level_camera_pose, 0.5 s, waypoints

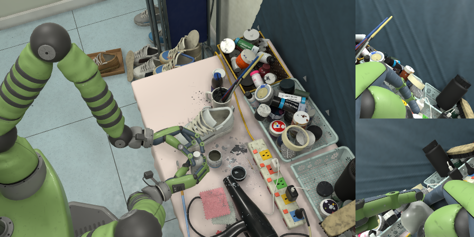R -31 1231 609, 31 31 90, 95 -14 -28, 15, tips 17 31 148, 23 65 142, 6 57 142. L -23 1167 582, 73 38 -56, -64 10 -76, 20, tips 17 -16 147, 17 -68 144, 7 -35 69. Camera 2106, -6 85 53, 100 7 0
R492808402531531590595486472015t500500500i500500500m500500500 L494792395573538444436510424020t500500500i500500500m500500500

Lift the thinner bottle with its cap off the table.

R490807401494531595598486510001t503524496i498481496m500499500 L495792396546538420412510454023t498503499i498500500m500501509
